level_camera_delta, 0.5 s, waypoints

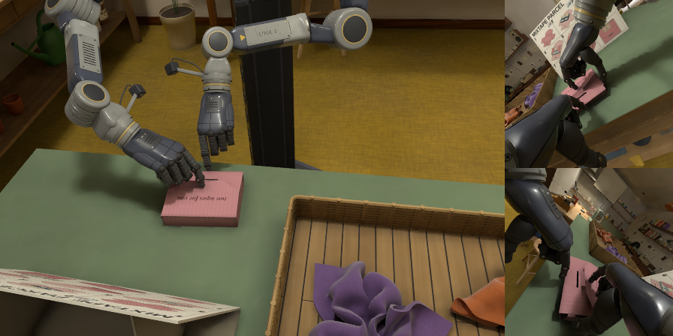R -196 618 605, 22 97 -9, 90 -23 -37, 49, tips 16 3 124, 16 90 125, 6 43 74, -10 40 66, -21 39 59. L -141 639 710, -1 100 -8, 9 8 99, 61, tips 15 3 124, 16 -102 124, 6 -44 74, -10 -40 66, -21 -39 60. Base. Camera 661, -6 70 71, 100 8 0

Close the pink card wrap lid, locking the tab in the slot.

R496508458501500501499t500500501i501498501m500500500r500501500l500500500 L500499501500500500497t500500500i499506501m500500500r500500500l500500500 B500500500
